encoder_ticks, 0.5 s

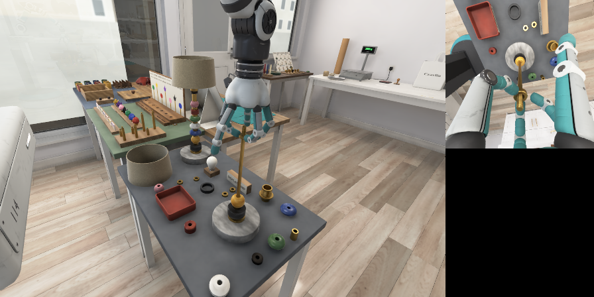R joints -7 27 108 0 45 72, 567 61 302, 0 0 -100, 42 -91 0, 25, tips 0 -16 131, 98 -32 141, 16 22 138, -9 14 132, -88 -29 146. Torso joints 747. Base. Camera 241 -292 528, 53 71 -48, 81 -58 4
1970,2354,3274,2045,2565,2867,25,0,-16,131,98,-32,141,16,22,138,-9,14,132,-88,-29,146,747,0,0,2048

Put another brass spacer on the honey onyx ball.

1973,2310,3380,2055,2374,2858,14,0,-13,129,100,-33,140,20,28,141,-6,11,129,-88,-29,146,747,0,0,2048
